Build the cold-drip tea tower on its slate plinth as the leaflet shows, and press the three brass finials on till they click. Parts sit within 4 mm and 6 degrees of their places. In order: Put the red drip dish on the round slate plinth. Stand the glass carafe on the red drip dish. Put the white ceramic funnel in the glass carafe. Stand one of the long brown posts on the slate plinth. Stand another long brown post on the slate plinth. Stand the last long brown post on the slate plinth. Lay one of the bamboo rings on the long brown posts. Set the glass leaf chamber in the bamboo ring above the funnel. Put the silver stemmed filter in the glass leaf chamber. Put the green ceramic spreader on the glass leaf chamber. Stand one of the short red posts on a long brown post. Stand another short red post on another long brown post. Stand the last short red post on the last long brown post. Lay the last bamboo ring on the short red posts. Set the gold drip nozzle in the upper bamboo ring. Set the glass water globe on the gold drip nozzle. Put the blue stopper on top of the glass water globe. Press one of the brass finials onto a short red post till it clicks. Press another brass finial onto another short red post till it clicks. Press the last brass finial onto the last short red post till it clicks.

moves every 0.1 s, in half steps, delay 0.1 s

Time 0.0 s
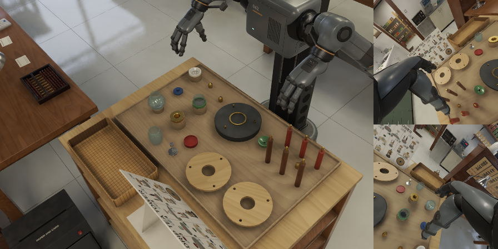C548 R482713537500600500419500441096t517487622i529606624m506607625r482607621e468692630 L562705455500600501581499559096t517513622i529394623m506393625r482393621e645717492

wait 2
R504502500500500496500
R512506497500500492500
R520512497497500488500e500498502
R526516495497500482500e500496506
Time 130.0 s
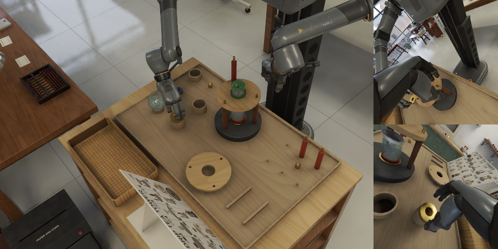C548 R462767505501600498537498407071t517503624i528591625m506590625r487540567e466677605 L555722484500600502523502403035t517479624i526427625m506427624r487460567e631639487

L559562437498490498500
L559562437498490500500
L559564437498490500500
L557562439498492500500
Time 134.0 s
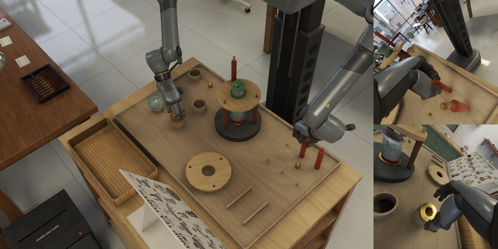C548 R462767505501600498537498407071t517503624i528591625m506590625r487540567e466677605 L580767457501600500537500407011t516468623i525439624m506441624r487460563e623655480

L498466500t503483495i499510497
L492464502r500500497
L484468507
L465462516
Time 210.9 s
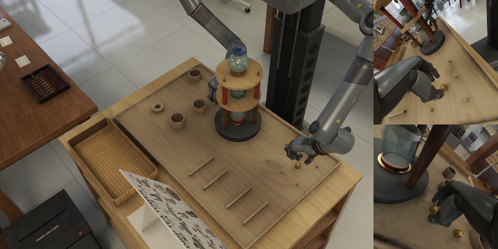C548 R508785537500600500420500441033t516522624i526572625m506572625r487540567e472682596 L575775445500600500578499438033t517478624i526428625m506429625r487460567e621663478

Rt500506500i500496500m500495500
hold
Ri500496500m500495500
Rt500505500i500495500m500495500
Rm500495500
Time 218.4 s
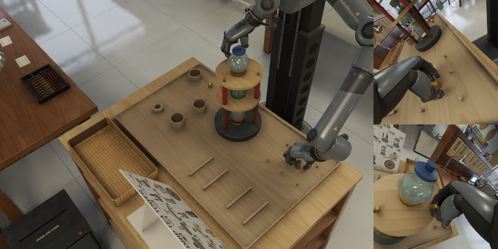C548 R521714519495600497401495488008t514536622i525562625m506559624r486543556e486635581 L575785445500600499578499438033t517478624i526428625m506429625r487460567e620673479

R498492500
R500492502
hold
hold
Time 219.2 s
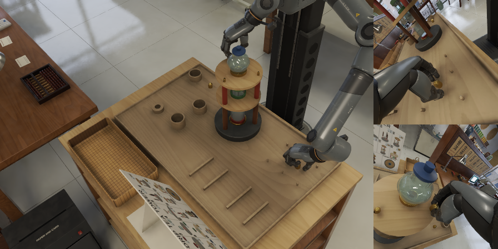C548 R521713519496600497401496488008t514536622i525563625m506559624r486543556e485635581 L575785445501600500578499438033t517478624i526428625m506429625r487460567e620673479

R500498502t504523491i499487496m500488495
Rt500499500i500499500m500499500
Ri500501500m500501500
Rt500499500i500502500m500502500
Rt500500499m500502499
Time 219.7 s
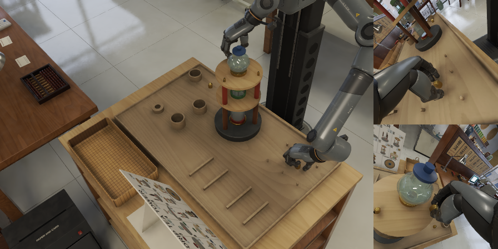C548 R521713519496600497401496488012t514533623i525564625m506560625r486543556e485635581 L575785445501600500578499438033t517478624i526428625m506429625r487460567e620673479

Rt500499499i500502499m500503499
Rt501493500i501506500m500507500r500498504
Rt502492500i501505499r500497506
Rt502494501i500502500m500504500r500498507
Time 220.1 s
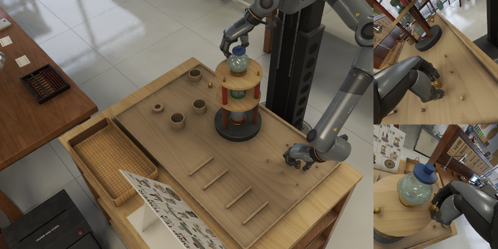C548 R521713519496600497401496488018t514531622i525567625m506564624r486543557e485635582 L575785445501600500578499438033t517478624i526428625m506429625r487460567e620673479

Rt501498501i500498500r500499506
R500494500t501500501r500500504
R498482500r500500503
R498476500
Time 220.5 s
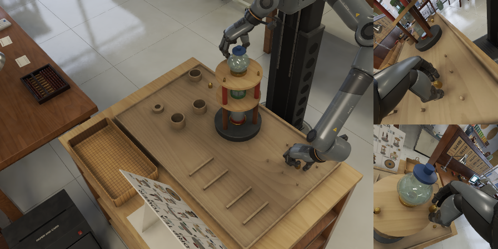C548 R521712519496600497401496488026t516525624i525568625m506568624r487540565e485634582 L575785445501600500578499438033t517478624i526428625m506429625r487460567e620673479

R498476500
R498482500
hold
hold
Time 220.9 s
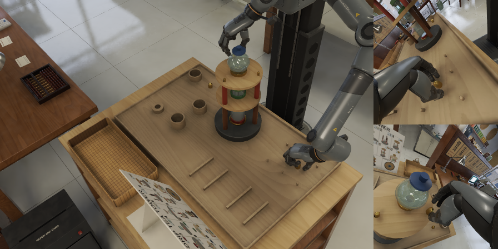C548 R521708519496600497401496488025t517526624i525568625m506568624r487540566e485633583 L575785445501600500578499438033t517478624i526428625m506429625r487460567e620673479

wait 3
Rt500505500i499494500m500496500
R500498500
R500500500t500505500i499494500m500496500
Rt500505500i499494500m500495500
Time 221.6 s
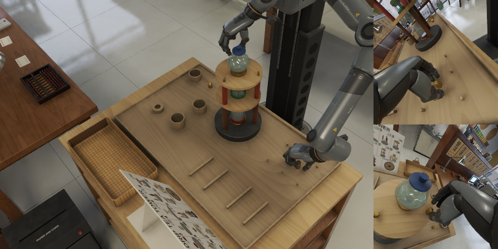C548 R521708519496600497401496488017t517530624i525563625m506565624r487540566e485633583 L575785445501600500578499438033t517478624i526428625m506429625r487460567e620673479

Rt500505500i499494500
R500498500t500505500i499494500m500495500
R500500500t500505500i499493499m500495500
Rt500505500m500495500
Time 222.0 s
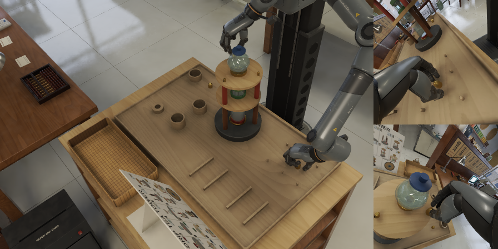C548 R521708519496600497401496488006t517535624i524556625m506560624r487540566e485633583 L575785445501600500578499438033t517478624i526428625m506429625r487460567e620673479

Rt500505500m500495500
R500498500t500505500m500495500
Rt500502499i500501500m500499500
R500502502t501513495i499493498m500495497r500500499
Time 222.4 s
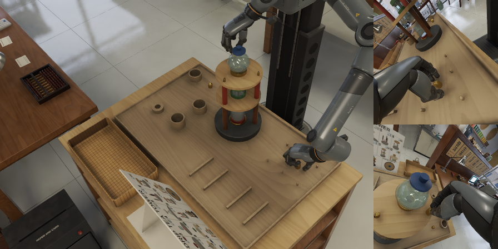C548 R521708519496600497401496488000t517539624i524552624m506554625r487540566e485633583 L575785445501600500578499438033t517478624i526428625m506429625r487460567e620673479

R500508502t504528487i499484494m500488493r500500497
R500514500t505533483i498481492m500485492
R500516500t504524488i499485493m500491495r500500497
R500518500r500500497
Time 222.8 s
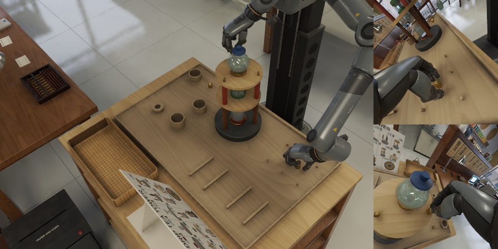C548 R521709519496600497401496488000t516545622i524552625m506550622r487540564e485633582 L575785445501600500578499438033t517478624i526428625m506429625r487460567e620673479

R498524502502500500500t504517492i499487495m500494497e506504494
R498530500t503513495i499490496m500496498r500500497
R498532500t502507497i499492497m500498499r500501498
R498530502t502502500i500495498m500500501r500501500
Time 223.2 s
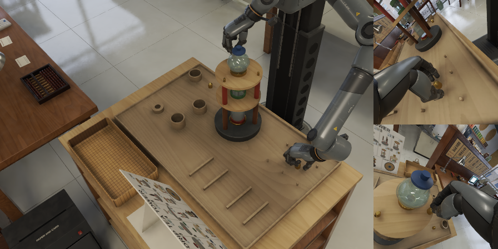C548 R521709519495600496401495488000t516545622i524553625m506551623r487540561e486633582 L575785445500600499578499438033t517478624i526428625m506429625r487460567e620673479

R496520502r500500502
R496510500r500500503
R498500500m500501500
R498492500r500500502
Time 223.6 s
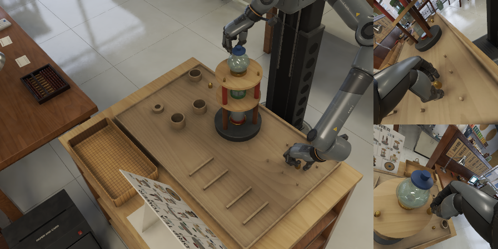C548 R521709519496600497401496488000t516544623i524553625m506551624r487541562e485633582 L575785445500600500578499438033t517478624i526428625m506429625r487460567e620673479

R500492500t501505498m500499499
Rt501507498i499494498
R500498502t501508497i499493497m500498499r500500499
Rt502509497m500497499r500500499
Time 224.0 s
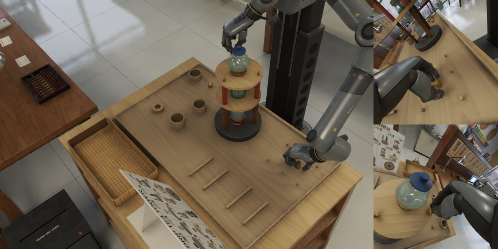C548 R521708519496600498401496488000t516543623i524553625m506552623r487541564e485632583 L575785445501600500578499438033t517478624i526428625m506429625r487460567e620673479

Rt502510496i499492497
Rt502511496m500496498
Rt502508497i499493498m500498499r500500497
Rt501500500i500497499m500501501
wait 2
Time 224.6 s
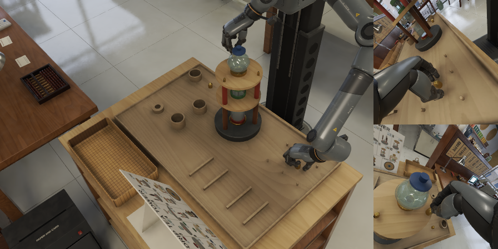C548 R521708519496600498401496488000t516543623i524553625m506552624r487541560e485632583 L575785445501600500578499438033t517478624i526428625m506429625r487460567e620673479

Rt500499499i500500499m500502500r500500501 Lt500494500i499507500m500505500
Rt500491501i501508501m500509501r500500503
Rt500482501i502517501m500517501r500499506 Lt500494500i499507500m500505500
Rt500481500i502518500m500517500 Lt500495500i499507500m500505500
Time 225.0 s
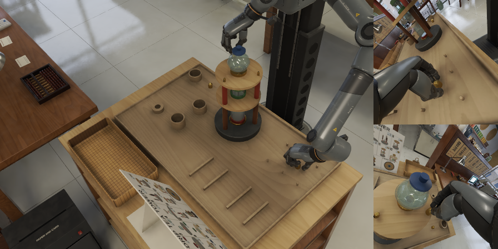C548 R521708519496600498401496488002t516538623i524557625m506557625r487541562e485632583 L575785445501600500578499438024t517474624i525434625m506433625r487460567e620673479

Rr500500504 Lt500495500i499507500m500505500
Lt500495500i499508499m500505500
Rt500498500m500502500 Lt500499500i500503499m500505500
Lm500505500
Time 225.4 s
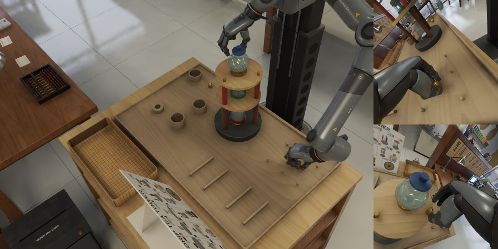C548 R521708519496600498401496488033t516522623i526572625m506571624r487540567e485632583 L575785445501600500578499438014t517470624i525440625m506439625r487460567e620673479

Rt501500501 Lm500505500
Ri500499500 Lt500493498i500504499m500501499
Lt501486496i499507498m500502498r500500497
Lt501485496i499508498m500503498
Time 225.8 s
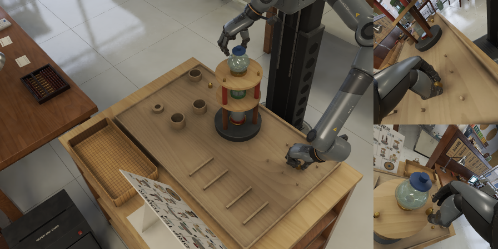C548 R521708519496600498401496488033t517522624i526572625m506572624r487541567e485632583 L575785445501600500578499438013t517470624i525441625m506441625r487460567e620673479

R500492502 L498486502m500505498r500500497
R500478502 L494464504r500500497
R497476514502498500500 L480440511m500506497r500500497
R490484535504494500500 L465426522r500500497
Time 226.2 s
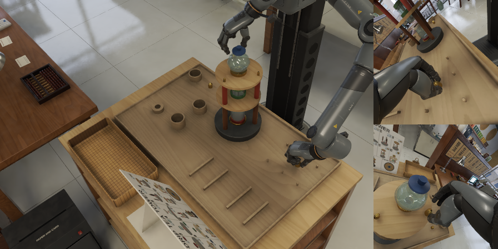C548 R521705519496600498401496488033t517522624i526571625m506572624r487541567e485631583 L574780445501600500578499438012t516469624i525441625m506440625r487460563e621670479

R481502555506490502500 L451418528i499509497r500500497
R471526571510486502500 L441418531t502485496
R465550572514484501500e464504540 L437422531t502484495i499510496m500507497r500499497
R465572558514482501500e471514527 L437424529t502483495
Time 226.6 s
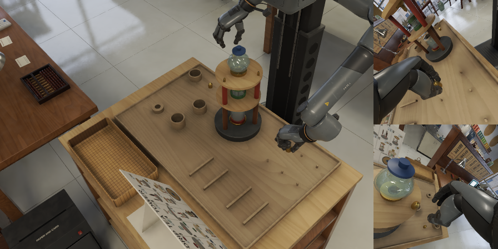C548 R515709534495600505403496477033t517522624i526571625m506572624r487541567e477630592 L561761452501600499578499438011t516469624i525441625m506441624r487460559e626656481

R468588540514480501500e479528513 L437424527
R473596527516480501500e484538501 L437424525r500499499
R475600525516480503500e490540492 L437422523
R475600527514482503500e492542490 L435420521
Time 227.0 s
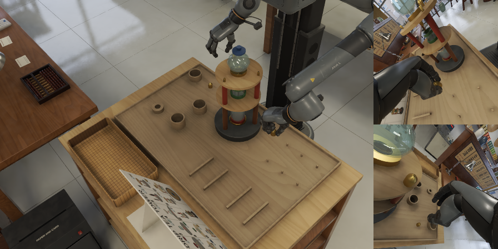C548 R509730541492599515407498463033t517522624i526571625m506572624r487541567e473638593 L547744457500600500578499438011t516469624i525441625m506441624r487458557e626650481

R474598533512482503500e496540490 L437420523
R476594539512480503500e498538492 L439420521
R478592543512480505500e500540490 L439420521
R480590545512482505500e500544490 L441420521
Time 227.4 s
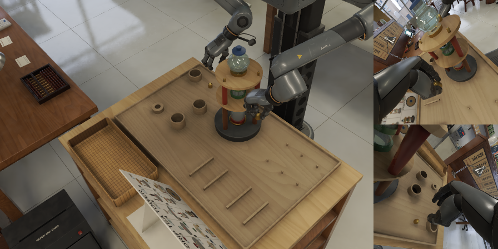C548 R503751550486596523414500449033t517522624i526571625m506572624r487541567e473647591 L533727462500600500578500438011t516469624i525441625m506441624r487458557e624647481

R480590545510482506500e502550490 L443420529
R482590543508486504500e504552490 L444424539
R488580535506490502500e506548490 L446438555
R493562520 L449454572
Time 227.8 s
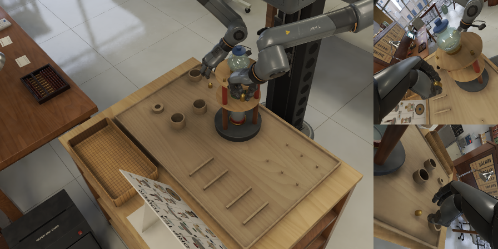C548 R499769558481594528420501440033t517522624i526571625m506572624r487541567e474657589 L521711470500600500578500438011t516469624i525441625m506441624r487458557e620646480

R496540510 L454472580
L458486580
R500502500 L467496566e484498495
L478502545
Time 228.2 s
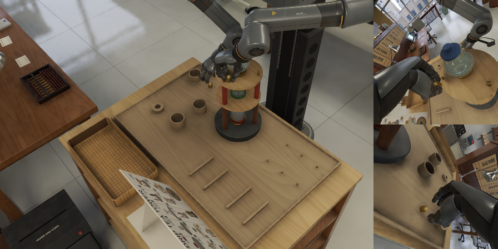C548 R499775560481594528420502440033t517522624i526571625m506572624r487541567e474661589 L512707486500600500578500438011t516469624i525441625m506441624r487458557e616646478

L489504527
L496504510
hold
hold
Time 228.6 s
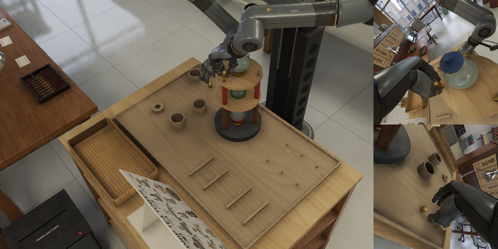C548 R499775560481594528420501440033t517522624i526571625m506572624r487541567e474661589 L510708490500600500578500438011t516469624i525441625m506441624r487458557e615646478

hold
hold
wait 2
L500504500502500504500
L500510502504500506500
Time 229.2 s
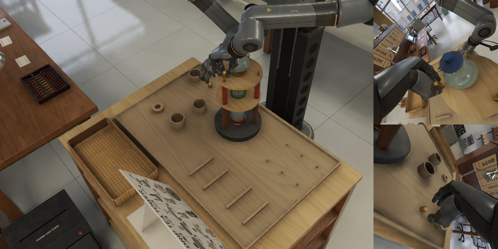C548 R499775560481594528420501440033t517522624i526571625m506572624r487541567e474661589 L510708490500600500578500438011t516469624i525441625m506441624r487458557e615646478

hold
L502502502500500502500
hold
hold
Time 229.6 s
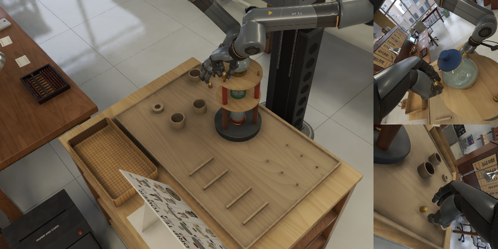C548 R499775560481594528420501440033t517522624i526571625m506572624r487541567e474661589 L510709490497600502578503438011t516469624i525441625m506441624r487458557e616647478

hold
hold
hold
R500516500500500502500 L498506500
R498532500 L498514500
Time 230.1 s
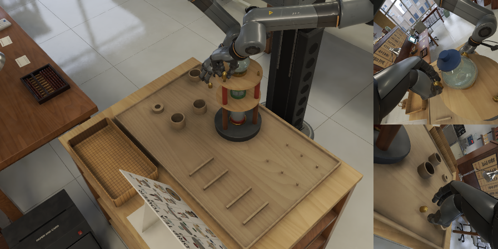C548 R499776560480594528420501440033t517522624i526571625m506572624r487541567e474662588 L510710490497600502578503438011t516469624i525441625m506441624r487458557e616647478

R498536500e502540504 L500518500
R498532500e495546516 L500516500t503483495r500499499
R500530500e495546518 L500512502
R500526502e497536514
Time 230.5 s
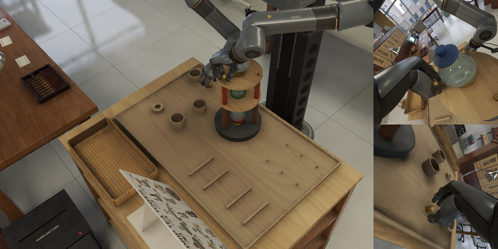C548 R499783559480594529420501440033t517522624i526571625m506572624r487541567e474671591 L510713490497600502578503438011t517469624i525441625m506441624r486457556e615648478

R500514500
R500504500
Ri500501500
hold
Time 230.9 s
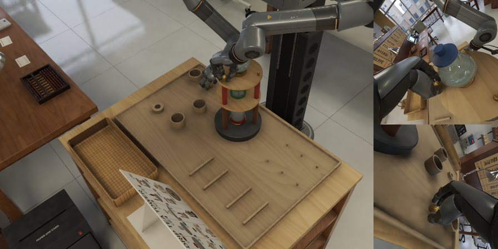C548 R499785559480594528420501440033t517522624i526571625m506572624r487541567e473673591 L510713490497600502578503438011t517469624i525441625m506441624r486457556e615648478

hold
Lt504472489i499516494m500512494r500500501
Lt507459478i498523489m500519489
L500504500t508455475i498525488m500521488
L500510500i498526487
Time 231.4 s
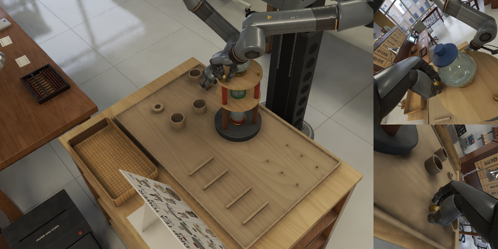C548 R499785559480594528420501440033t517522624i526571625m506572624r487541567e473673591 L510713490497600502578503438010t517467623i525441625m506441624r486457557e615648478

Ri500501500 L500516500t506462480i498523489m500518490r500500499
L500520500t505464482i498522490m500517491
L500526500t506460479i498525489m500519490
L500528500t507457475i498526487m500521488
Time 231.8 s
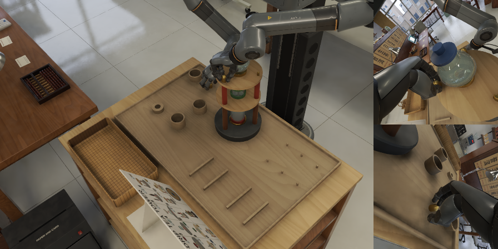C548 R499785560480594528420501440033t517522624i526572625m506572624r487541567e473673591 L510714490496600502578504438009t517467623i525441625m506441624r486457556e615648478

Ri500499500 L502528500t507456475i498525488
hold
L502518498
L504508498
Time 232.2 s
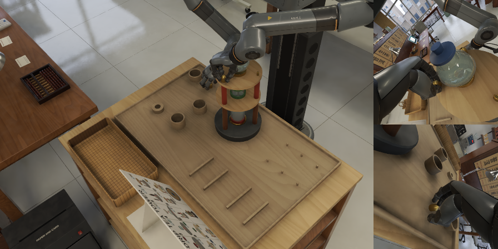C548 R499785560480594528420501440033t517522624i526572625m506572624r487541567e474674591 L510714490495600501578504438009t516467623i525441625m506441624r486457556e615649477

L502500498
L500494500
Ri500501500 L500492500
Ri500502500 Lt507461480i498522490m500518490
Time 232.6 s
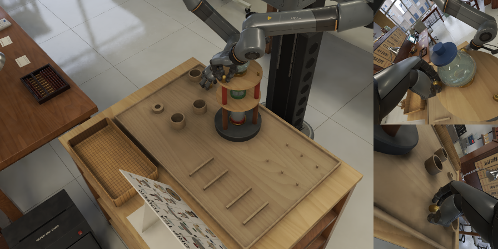C548 R499785559480594528420501440032t517522624i526570624m506572624r487541567e473674591 L510714490497600502578504438009t515467623i525441625m506441624r486457556e615648478

Lt507464482i498521491m500517491
Lt508460478i498523489m500519489
Ri500499500 Lt508456475i498525488m500521488
Ri500499500
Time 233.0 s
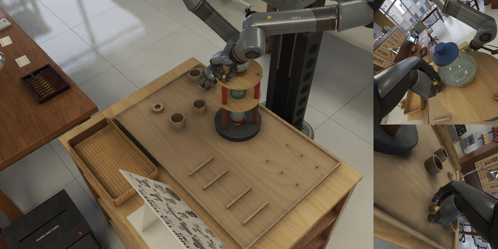C548 R499785559480594528420501440033t517522624i526572624m506572624r487541567e473673591 L510713490497600502578504438009t515467623i525441625m506441624r486457556e615648478

hold
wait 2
Rt500506500i500496500m500496500 Lt504476491i499513495m500512495
Lt501500500i500501500m500501500
Rt500506500i500495500m500495500 Lt500501500i500499500m500499500
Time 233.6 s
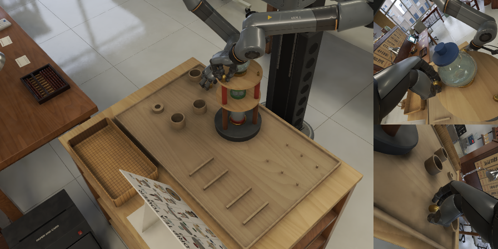C548 R499785559480594528420501440029t517524624i526570625m506570624r487541567e473673591 L510713490497600502578504438010t515467623i525441625m506441624r486457556e615648478

Rt500505500i500495500m500495500 Lt500501500i500498500m500498500
Rt500505500i500496500m500496500 Lt499500499i500498499m500498499
Rt500505500i500495500m500495500 Lt500501499i500498499m500498499
Rt500505500i500495500m500495500 Lt500507499i501491499m500492499r500501504
